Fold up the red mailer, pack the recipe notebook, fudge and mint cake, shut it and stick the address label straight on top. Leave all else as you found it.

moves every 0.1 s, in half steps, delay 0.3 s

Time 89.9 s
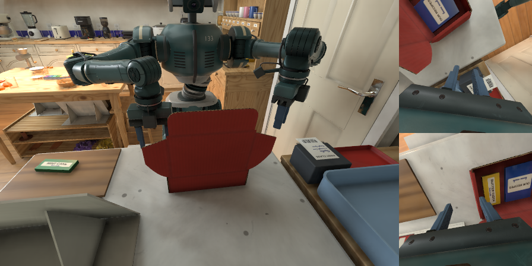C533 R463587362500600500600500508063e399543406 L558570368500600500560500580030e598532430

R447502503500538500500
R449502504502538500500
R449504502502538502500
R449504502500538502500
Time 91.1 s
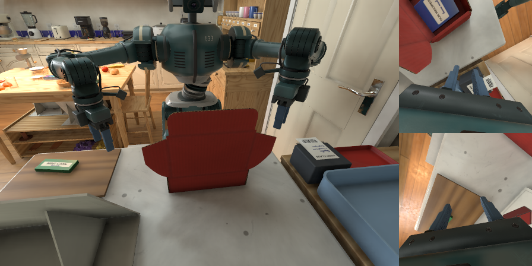C533 R427589364500600500574500433072e378543422 L558570368500600500560500580030e598532430

R447502503500538500500
R447504503500536500500
R449504502500536500500
R449502502500538500500
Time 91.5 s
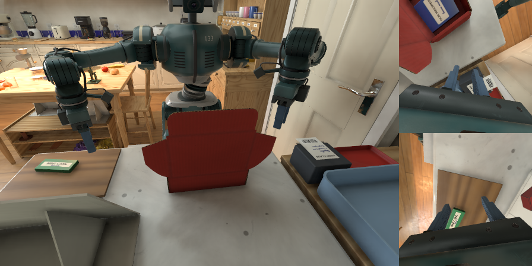C533 R416589365500600500552500415072e373543428 L558570368500600500560500580030e598532430

R449502504500538500500
R445506503500538500504
R441510503500538500500
R437522500500532500497
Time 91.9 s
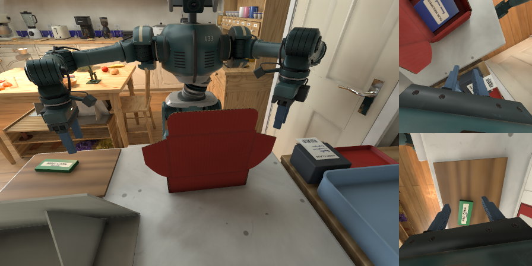C533 R404590366500600500526500403072e370542433 L558570368500600500560500580030e598532430

R432540495500520500500
R444542495500510502500
R474522499500504502500
R494504499
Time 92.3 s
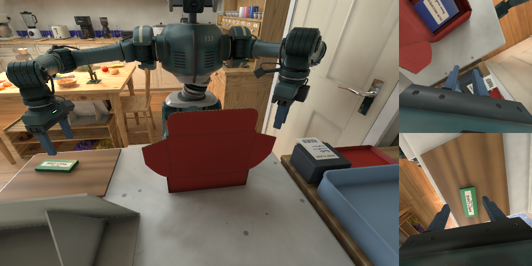C533 R392592366500600500499500400073e367542438 L558570368500600500560500580030e598532430

hold
hold
hold
hold
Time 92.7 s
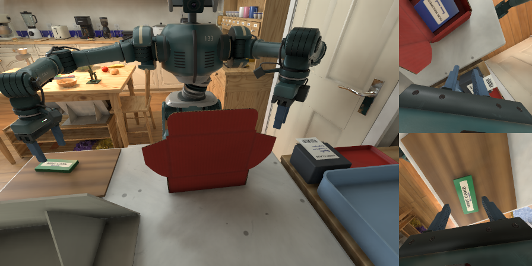C533 R384598365500600500494500400073e366543439 L558570368500600500560500580030e598532430

R496532498500498500500
R491564495500496500500
R492568497
R498552500
R500526500
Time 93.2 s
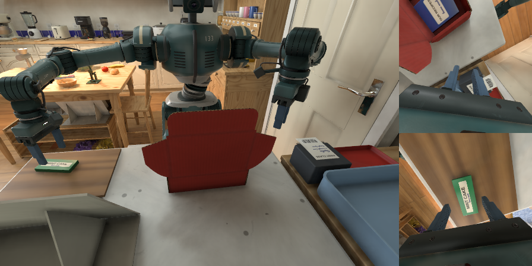C533 R384603365500600500495500400073e366544439 L558570368500600500560500580030e598532430

R498508500
hold
R500500500500500500472
hold
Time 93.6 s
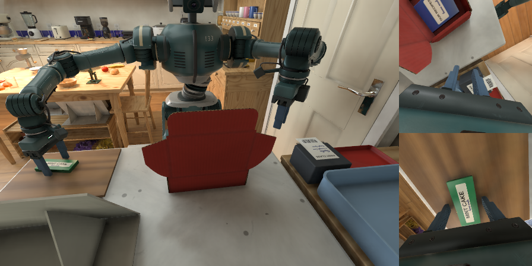C533 R383612365500600500496500400073e367547438 L558570368500600500560500580030e598532430

hold
hold
hold
R500500500500500500493
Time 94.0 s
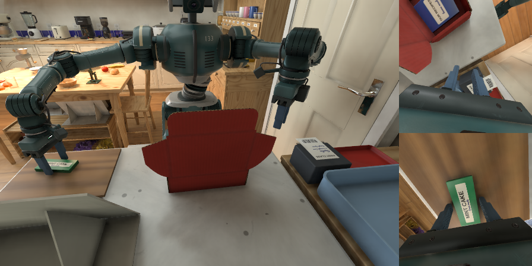C533 R383612365500600500496500400058e367547438 L558570368500600500560500580030e598532430

R500496500
R500480500
R500462500
R500448502
R500446502
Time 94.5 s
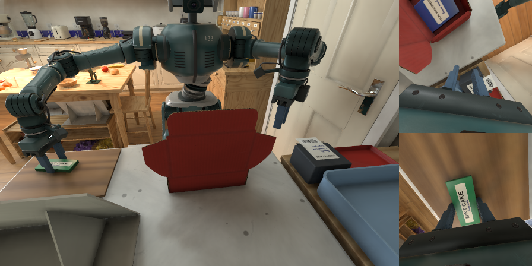C533 R383610365500600500496500400049e367547438 L558570368500600500560500580030e598532430

R500466500
hold
hold
hold
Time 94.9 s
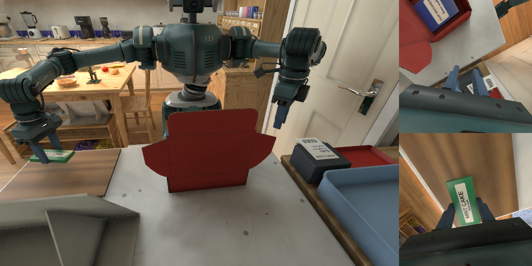C533 R383601365500600499496499400049e366545439 L558570368500600500560500580030e598532430

R518470502500484500500
R536444505500468500500e501482496
R548444502500462500500
R552462501500462500500
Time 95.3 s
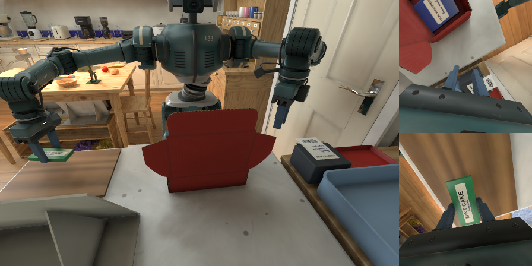C533 R383600365500600500497500400049e366544439 L558570368500600500560500580030e598532430

R557478497502462500500
R561488498502462500500
R563496496500462500500
R563498496500462500500
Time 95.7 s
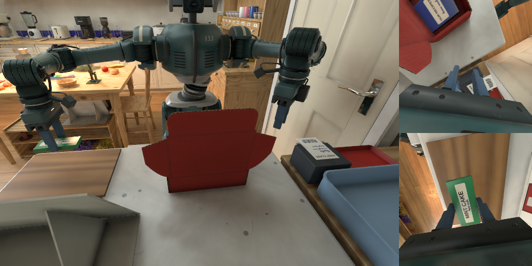C533 R394589365500600499525500403049e367542437 L558570368500600500560500580030e598532430

R563500496500462498500
R565500494500460498500
R565500494500460500500
R565498496500462500500
